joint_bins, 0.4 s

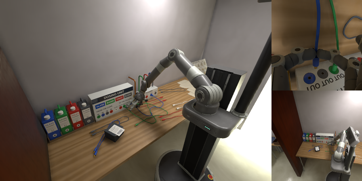R joints 107 60 26 94 -3 30 -110, 201 -589 55, 42 -6 -91, 91 7 41, 1, tips 0 -14 158, 30 94 176, 0 10 159, -30 95 177. Torso joints 862. Base. Camera 800 276 841, -50 -72 -48, -82 58 -1

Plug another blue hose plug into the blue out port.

125 140 126 106 126 136 127 0 128 125 130 128 127 128 128 132 132 128 127 128 128 128 128 128
